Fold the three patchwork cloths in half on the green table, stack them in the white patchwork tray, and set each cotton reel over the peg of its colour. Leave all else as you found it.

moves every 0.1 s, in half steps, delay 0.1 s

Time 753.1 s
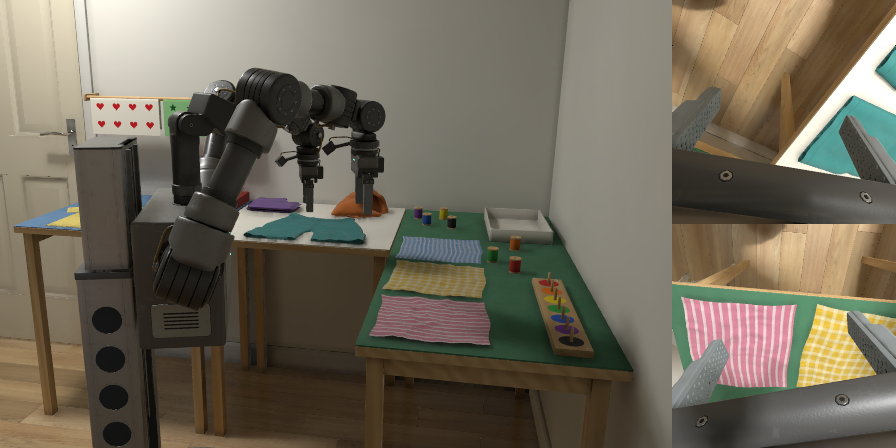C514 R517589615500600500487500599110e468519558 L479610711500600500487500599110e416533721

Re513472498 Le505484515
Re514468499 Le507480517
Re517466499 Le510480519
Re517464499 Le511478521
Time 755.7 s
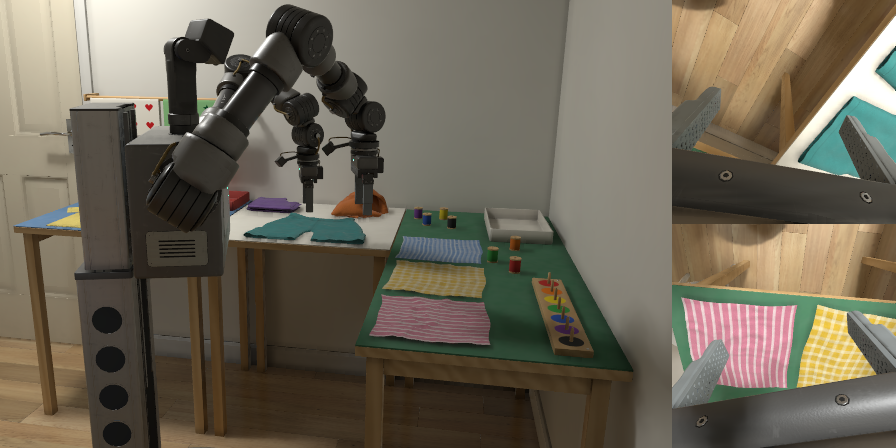C514 R517588615500600500487500599110e483492561 L479610711500600500487500599110e428514734

R500486500e500486500 Le507494504
R501480499e500480500 Le509490505
R501476499e500476500 Le510490506
R500472500e500470500 Le512486508
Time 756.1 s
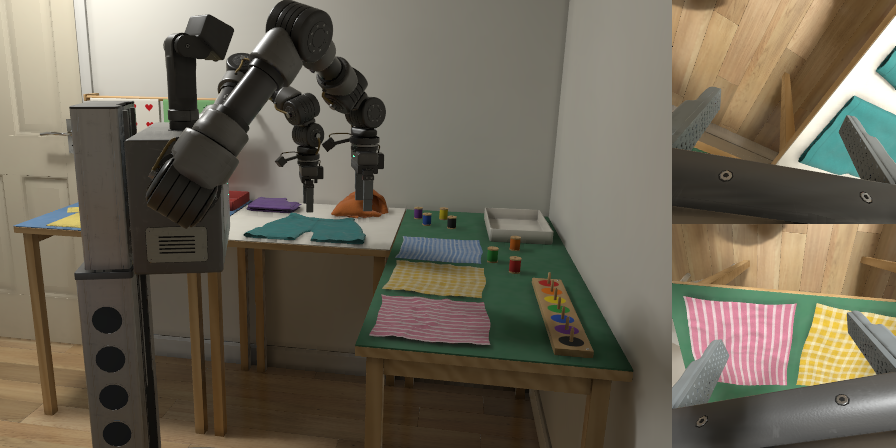C514 R517586615500600500487500599110e483489561 L479610711500600500487500599110e429513735

R500466500e500466500 Le515484508
R499462499e500462500 Le516482509
R499458499e500458500 Le519482509
R500454500e500454500 L500500500e520480510
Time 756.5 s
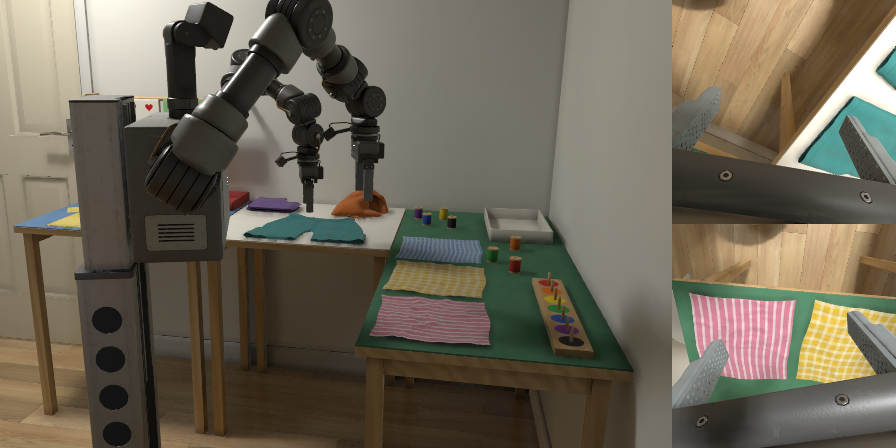C514 R517578615500600500487500599110e482481561 L479610711500600500487500599110e432509737

R500454500e501454501 Le522478509
R500452500e500452500 Le522480509
R500450500e500452500 Le520480507
R500448500e499452499 Le520480507
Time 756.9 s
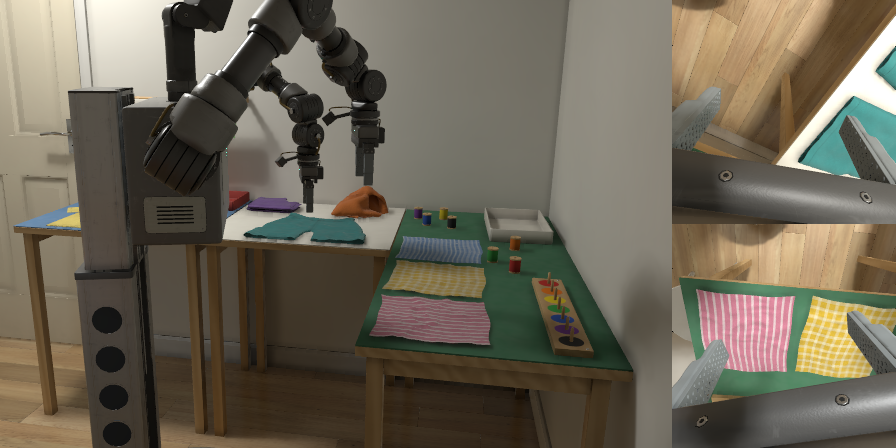C514 R517569615500600500487500599110e482472561 L479610711500600500487500599110e437505738

R499450499e499452499 Le522480506
R499452499e500452500 Le522480506
R501454499e501452501 Le522480506
R501456499e503454503 Le522480506
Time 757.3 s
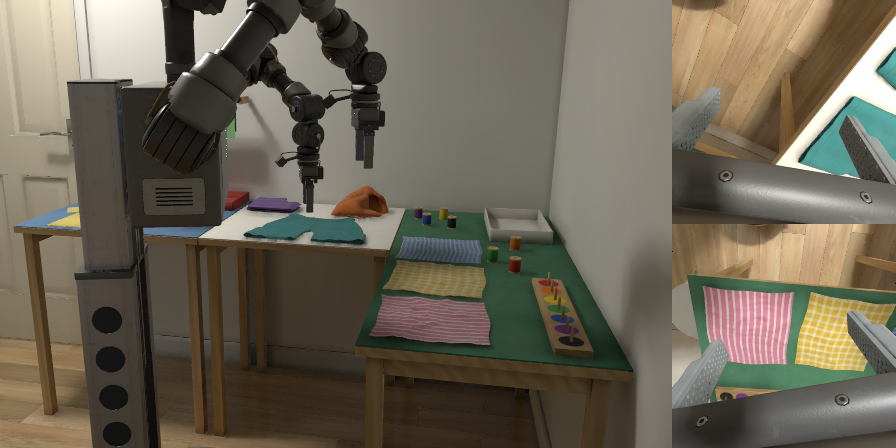C514 R517559615500600500487500599110e482463561 L479610711500600500487500599110e441501739

R500460500e501458501 Le519482503
R500466500e501464501 Le517484502
R500470500e500470500 Le514486502
R500472500e500472500 Le511488502
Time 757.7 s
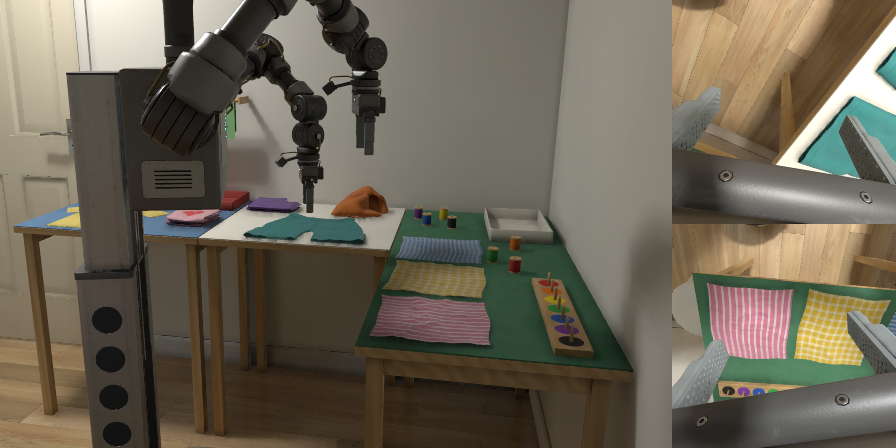C514 R517553615500600500487500599110e483456561 L479610711500600500487500599110e445498739

R499478499e500478500 L500496500
R499484499e500484500
R499490499
hold
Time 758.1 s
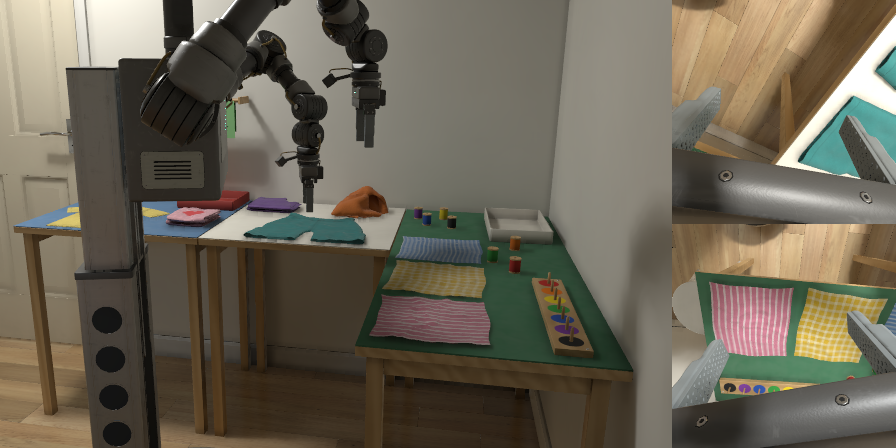C514 R517549615500600500487500599110e483452561 L479610711500600500487500599110e446497740

hold
hold
hold
Re516506491
Re530514484
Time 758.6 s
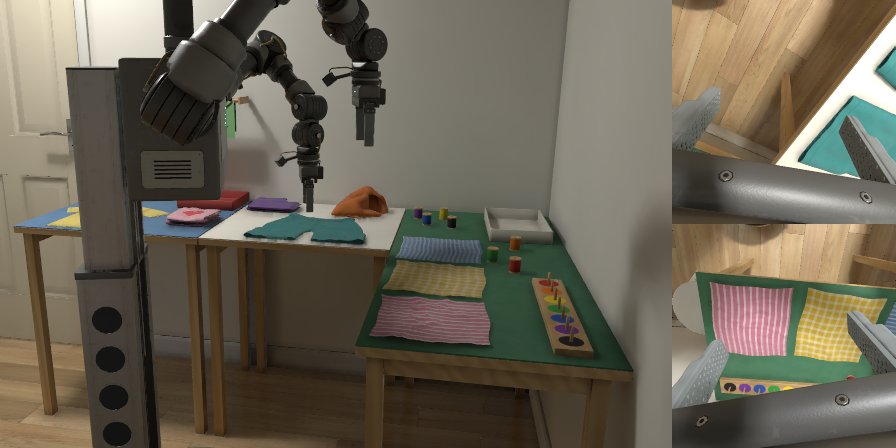C514 R517549615500600500487500599110e483452561 L479610711500600500487500599110e446497740

Re537518482
Re532518485
hold
L499500499
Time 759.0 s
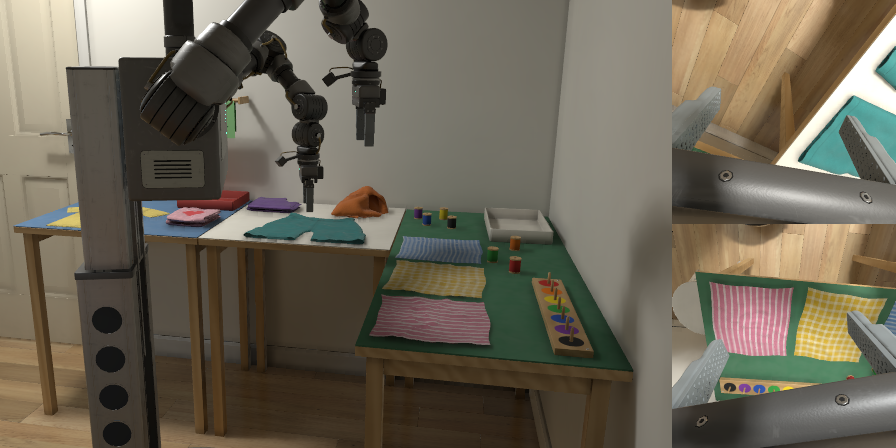C514 R517549615500600500487500599110e488455558 L479610711500600500487500599110e446497740

hold
hold
hold
hold
B504500497
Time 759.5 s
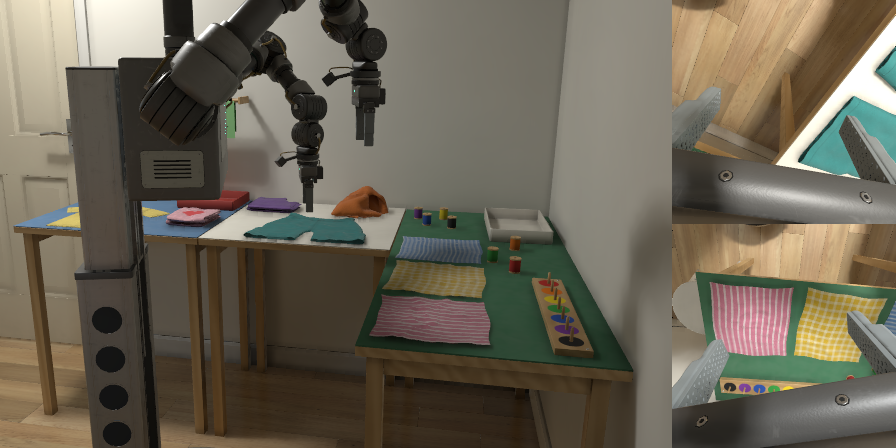C514 R517549615500600500487500599110e489456558 L479610711500600500487500599110e446497740

B516500487
R503500500 B532499474
R513504498 L511502499 B546498463
B552498459
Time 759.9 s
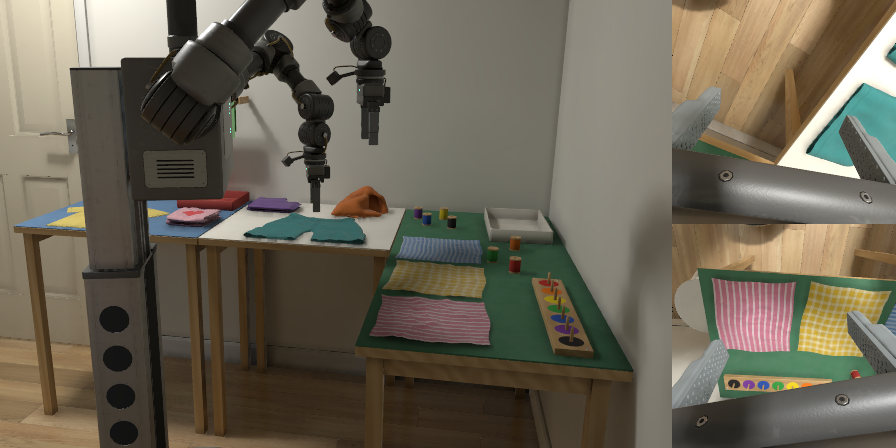C514 R525548611501600500492500600110e498456554 L492610708501600500492500600110e467497738

B550498461
B539499469
B524499480
L483494501
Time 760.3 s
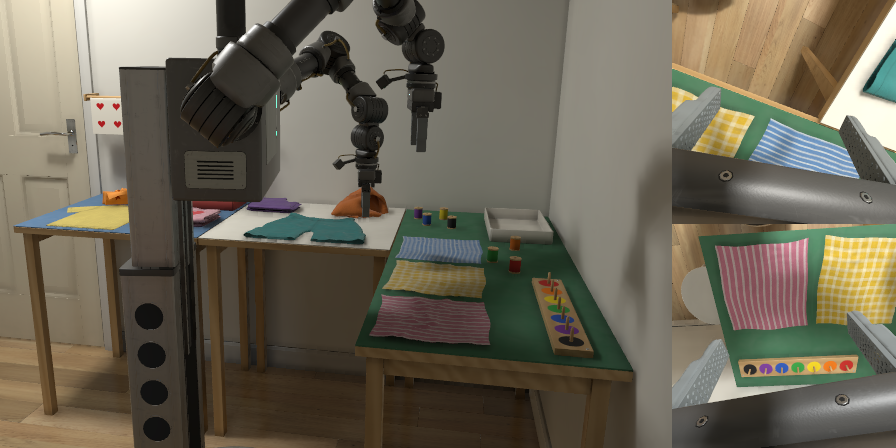C514 R550550599499600500503500600110e512456546 L527611700499600500502500600110e498497733

hold
hold
hold
hold
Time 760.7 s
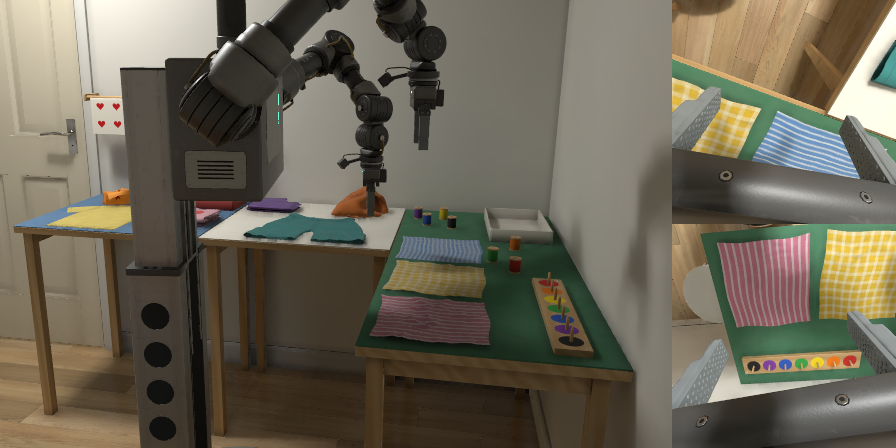C514 R547548599501600500503500600110e512456546 L525610700501600500503500600110e498497733

hold
hold
hold
R496498502
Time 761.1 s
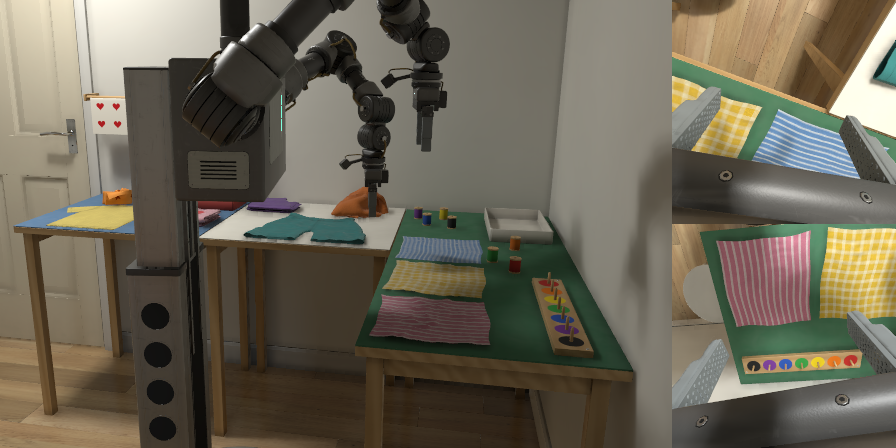C514 R549549598500600500503500600110e512456546 L526610699500600500503500600110e498497733

hold
hold
R507512493500506500497
R508522485500514500492
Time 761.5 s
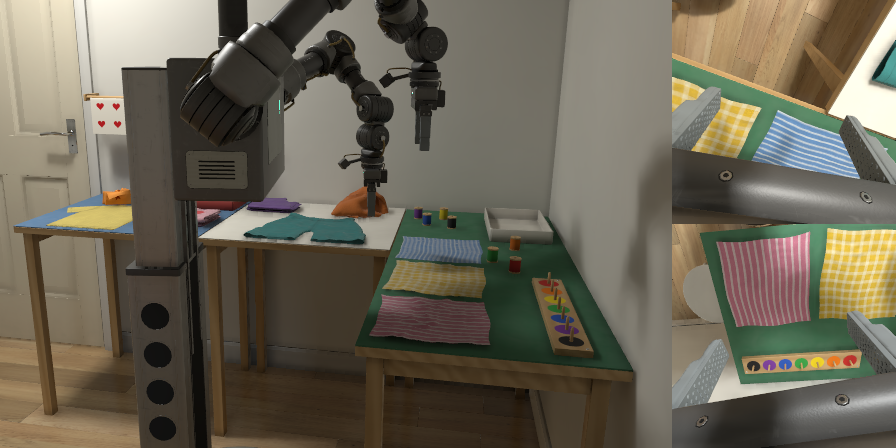C514 R548549599500600500503500600110e512456546 L526610699500600500503500600110e498497733

R511536478500524500500
R518544473500532500495
R522552469500534500500
R524554467500536500496
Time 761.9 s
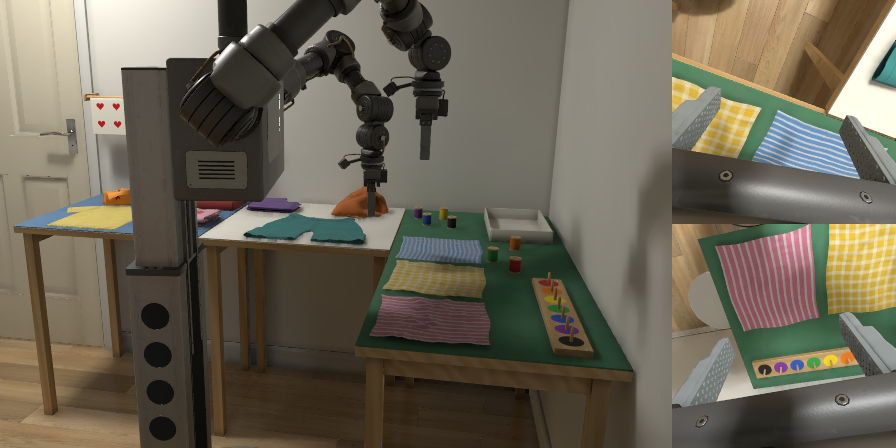C514 R551556595500600500520500598097e518460543 L526610699500600500503500600110e498497733

R521552468500534500500
R519552469500534500495
R519550469500534500500
R519552469500534500495
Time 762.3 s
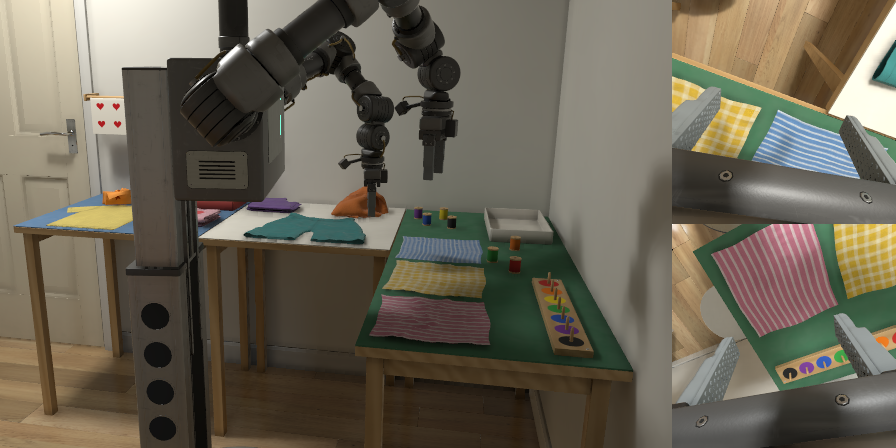C514 R555566589500600500541500591088e524467539 L526610699500600500503500600110e498497733

R521552470500534500500
R521552470499534499495
R521552470499536499500
R519552469501536499495
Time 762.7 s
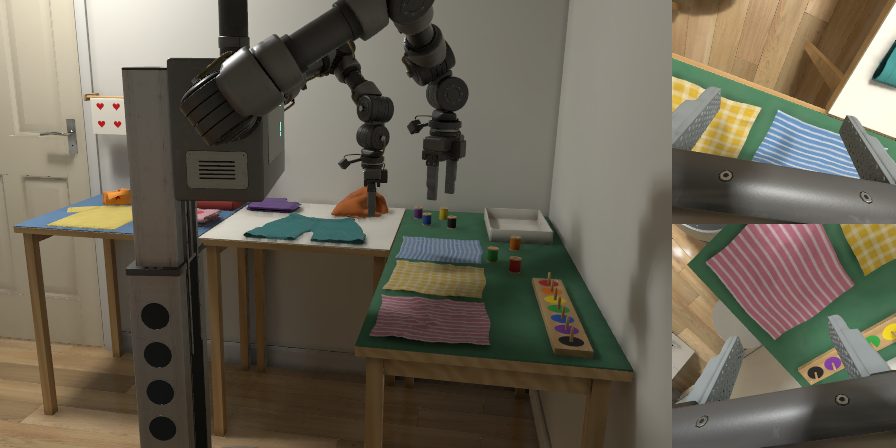C514 R559576583500600500561501579078e530474536 L526610699500600500503500600110e498497733

R519552469501534499500
R521552468500534500495e532552470
R522552469500534500500e531556471
R521552470500534500495
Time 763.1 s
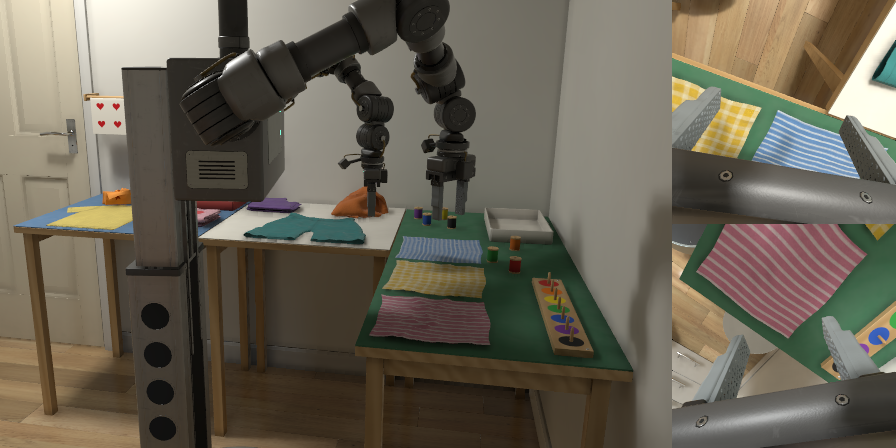C514 R562585578500600500576500565068e534480532 L526610699500600500503500600110e498497733

R521552470500534500500
R518552471500534500495e521550476
R519550469500534500500e521552473
R521552468499534499495e518552476
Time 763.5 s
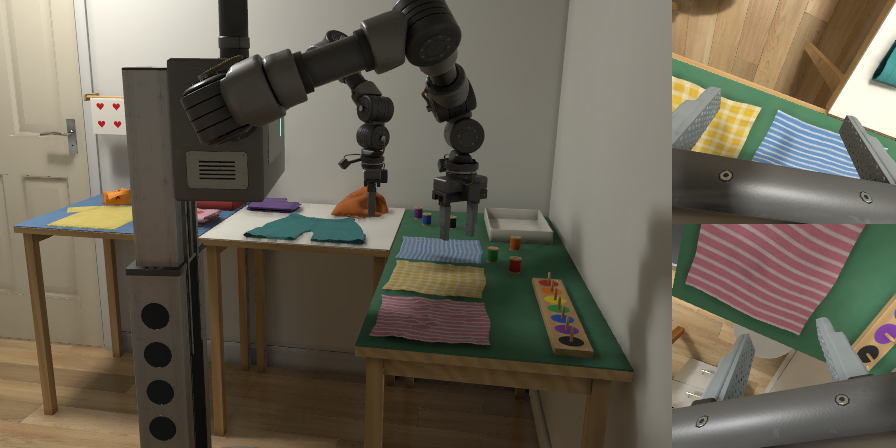C514 R566595572499600500588500547058e539490527 L526610699500600500503500600110e498497733

R521552470499534499500e517556475
R521552470500536500495e517562472
R521552470501536499500e514558472
R521552468500534500495e510550477
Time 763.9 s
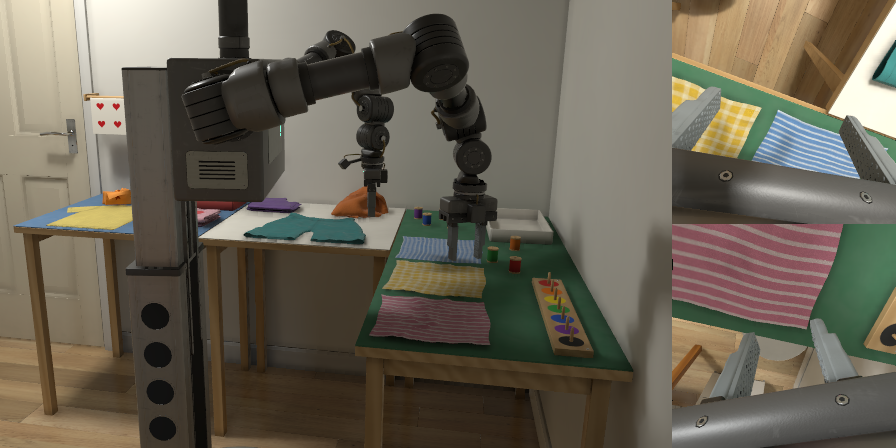C514 R570605566500600500597500525048e542501522 L526610699500600500503500600110e498497733

R521552468499534499500
R521552470500534500495
R520552472500534500500
R520550472500532500500
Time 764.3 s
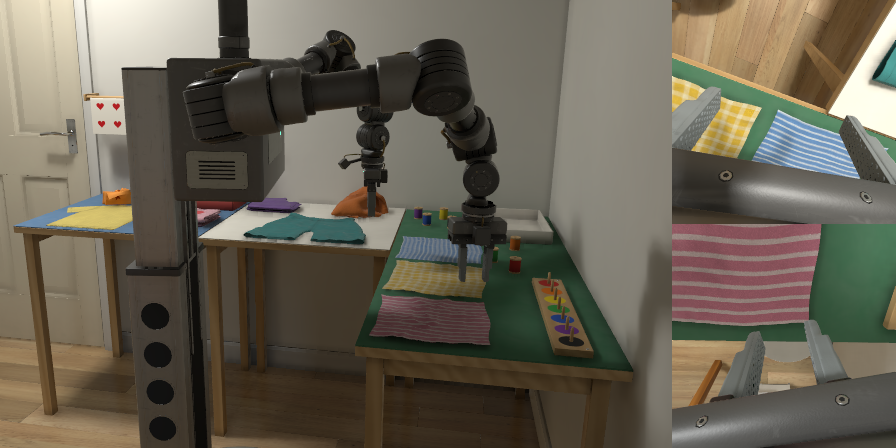C514 R574615560500600500600500503038e544511519 L526610699500600500503500600110e498497733

R516540476500528500500
R512530481501520499500
R506516490501512499500
R501506496499504499497
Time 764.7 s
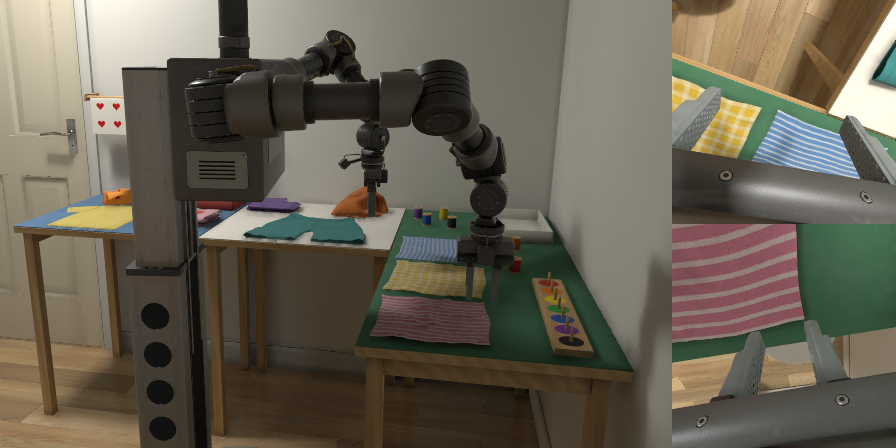C514 R577623556499600500599501484038e544518517 L526610699500600500503500600110e498497733

R500500500499500499497
R499500501500500500497
R500498500500500500500
hold
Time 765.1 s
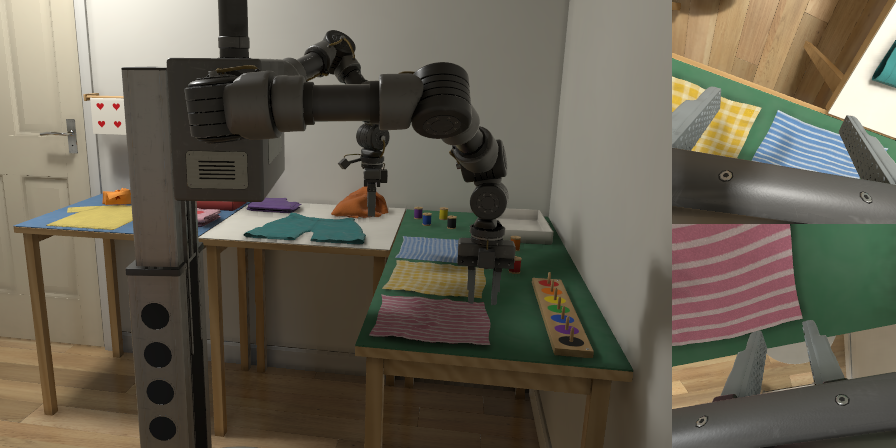C514 R577624555500600500598500482035e544519516 L526610699500600500503500600110e498497733

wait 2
R500500500
hold
L500498503
L500494508499498499500
L498492514499496499500
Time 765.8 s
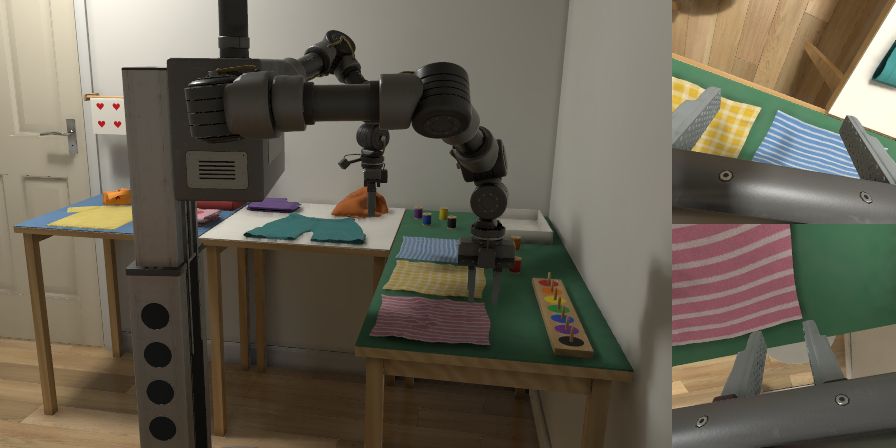C514 R577624555500600500598500482035e544519517 L526610700500600500503500600110e497497733

L497490519498494496500
L497490521498494496500e463512521
L499488523496494496500e455518524
L496488523494494498500e451524526
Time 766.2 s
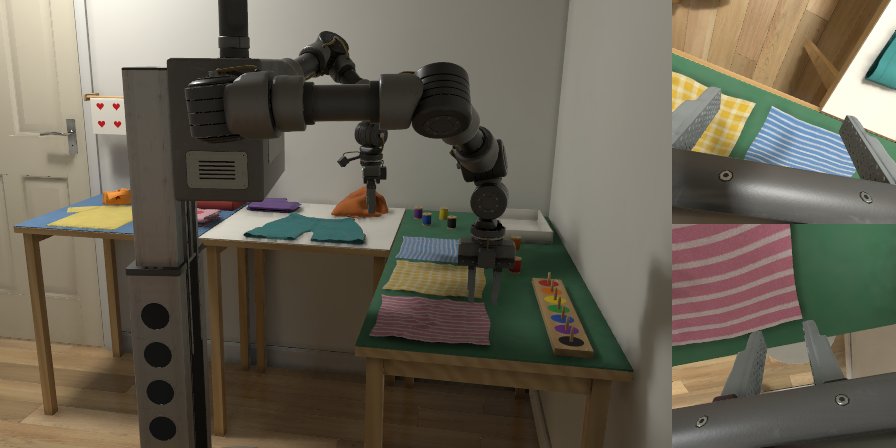C514 R577624555500600500598500482035e544519517 L526608703502600499499502600110e490498737

L494490522493494496500e445526526
L493492520491492495500e438534528
L492494515488492495500e435544528
L492498509487494497500e439554526
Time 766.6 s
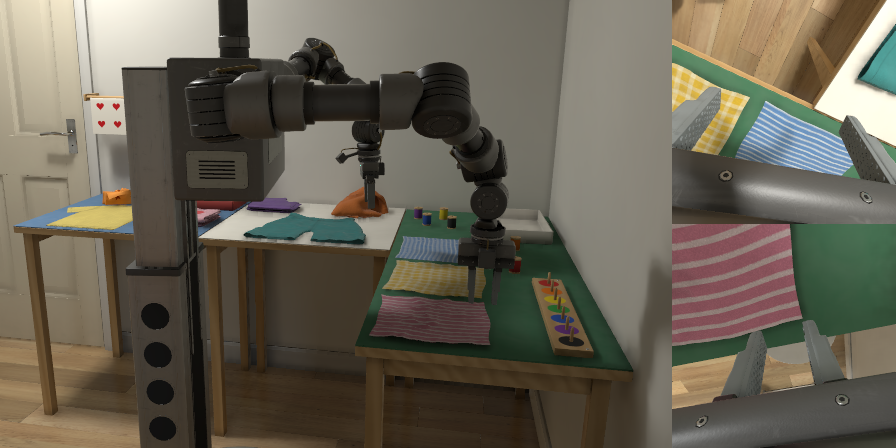C514 R577624555500600500598500482035e544519517 L525606707505600493495507600110e478505743

L493502502486496495500
L495506490481496494500
L499508477477498496500
L502510464473502495500e458598508
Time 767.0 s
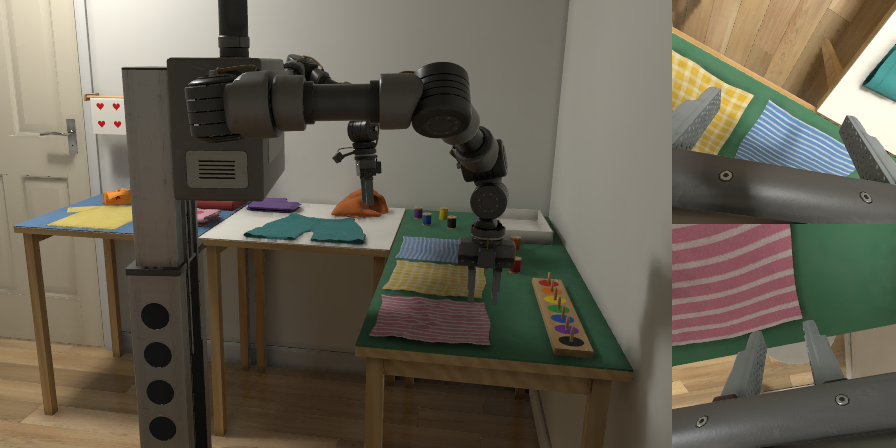C514 R577624555500600500598500482035e544519517 L524606707508598484493516598110e469515746

L508512451471506493500e467614500
L516512434470510492500e480628493
L524510419467514492500e505620483
L528512405464518492500e521622473
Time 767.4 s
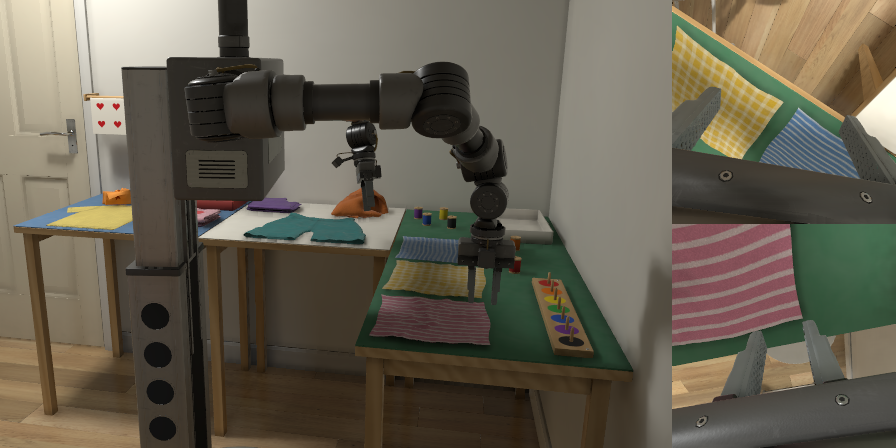C514 R577624555500600500598500482035e544519517 L526609697512592463498537593110e463541746

L536512390463524491500e540620464
L542514377464528489500
L546516364465532491500
L547520354468536491500e591586437
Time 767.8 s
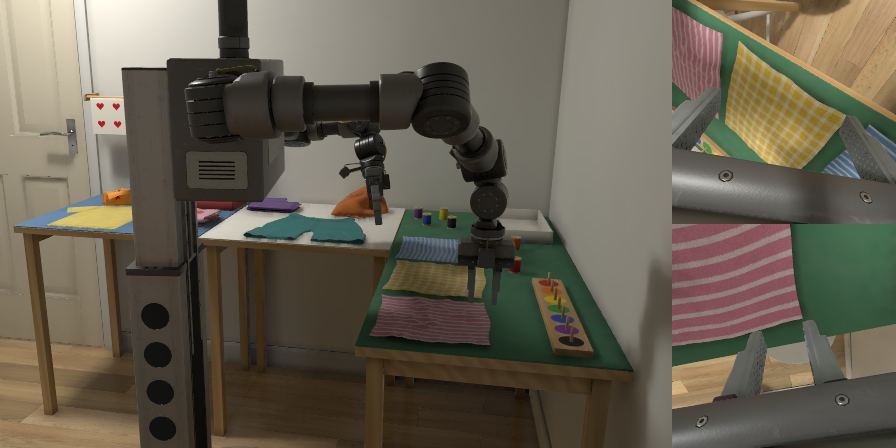C514 R577624555500600500598500482035e544519516 L531611679510582443512556582110e469558741

L545522344471540490500e604568432
L542522342477542490500e610548427
L536518345481544488500e614534422
L529514350487546488500e618518418
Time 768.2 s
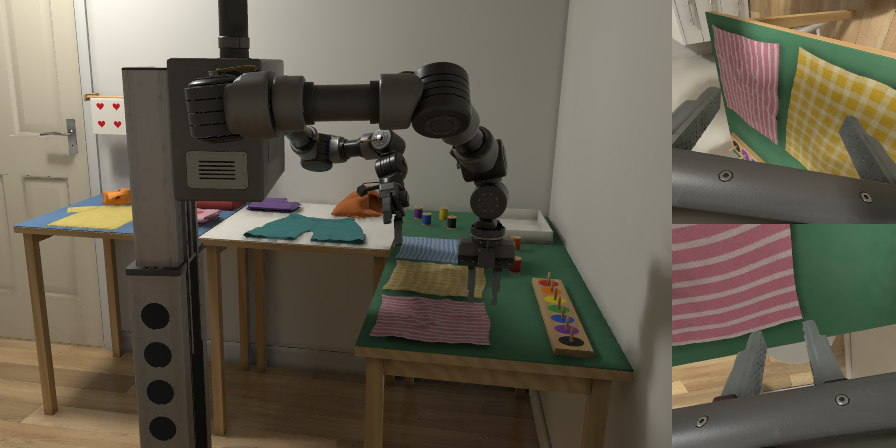C514 R577624555500600500598500482035e544519517 L540615646495568427537569562110e494573723

L524512356492548485500e618502415
L519510367496546483500e615486412
L517508379502548480500e611470411
L515510393506548478500e608456409
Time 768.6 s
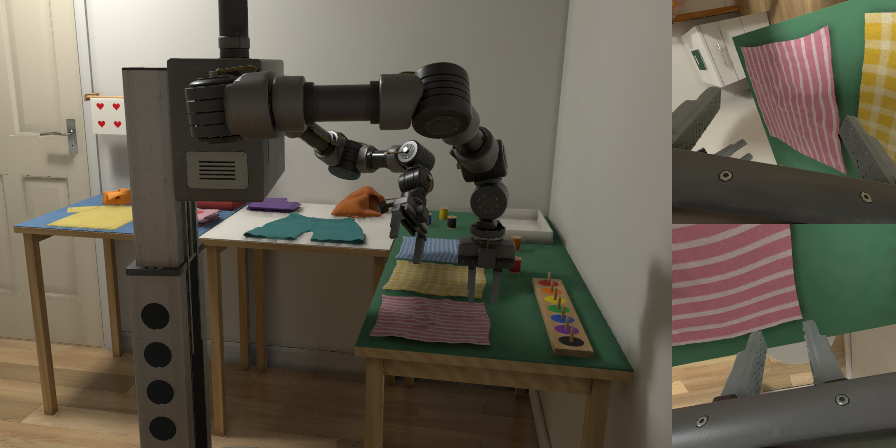C514 R577624555500600500598500482035e544519517 L545618619478565427561568542110e516572706

L516510410510546477500e602444409
L517510427514544475500e593434411
L524510443518544473500e583428410
L530510460522542472500e573418412
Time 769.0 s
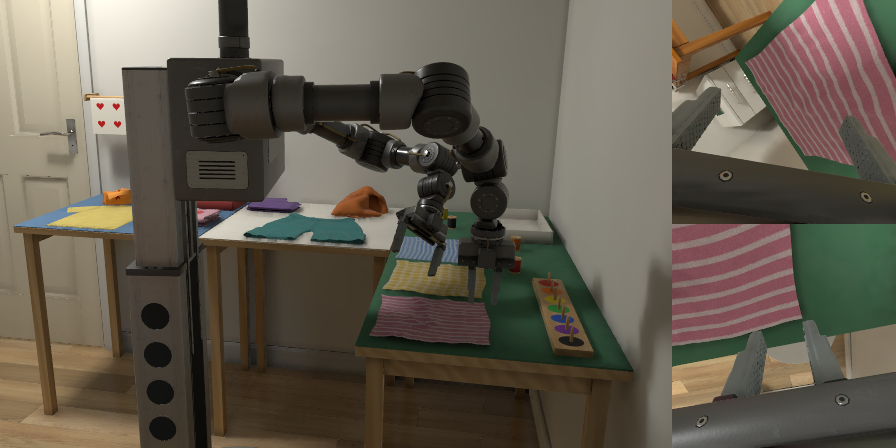C514 R577624555500600500598500482035e544519517 L547620604469572438578556526110e530564693

L535508475524538473500e564412415
L543506488525536472500e552412420
L551502500525534472500e541416424
L559496509527532470500e533416427
